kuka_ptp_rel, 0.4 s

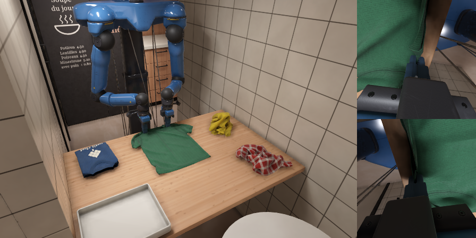R joints -40 -24 126 0 -102 -50, 238 -82 22, 0 0 -100, 100 0 0, 4. L joints -40 -24 126 0 -102 -50, 238 81 22, 0 -1 -100, -100 0 0, 5. Torso joints 698. Base. Camera 1377 -459 829, -75 41 -52, 47 88 1

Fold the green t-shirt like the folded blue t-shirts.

R: PTP_REL {A1 -1.08, A2 -0.86, A3 0.90, A4 -0.02, A5 0.04, A6 1.09}
R: GRIP(31.9)
L: PTP_REL {A1 -1.24, A2 -0.59, A3 0.67, A4 -0.19, A5 -0.28, A6 1.22}
L: GRIP(31.5)
